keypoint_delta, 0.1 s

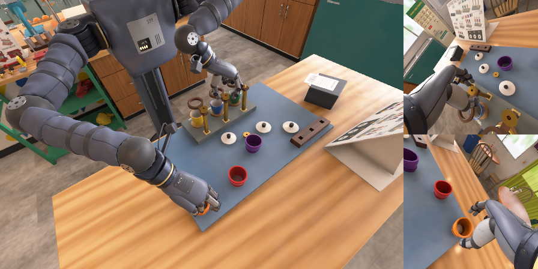R -60 496 175, 0 100 0, 93 0 -37, 71, tips 15 4 124, 24 90 126, 6 90 125, -10 41 66, -21 39 60. L 42 423 507, 0 100 -1, -100 0 -4, 37, tips 15 -21 124, 24 -73 125, 7 -73 125, -10 -40 66, -22 -40 59. Base. Camera 589, -8 78 62, 99 10 0

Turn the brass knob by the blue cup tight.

R499500500505500498497500502t500500500i500500500m500500500r500500500l500500500 L499500499520499489481499517t500490500i500509500m500511500r500500500l500500500 B500500500
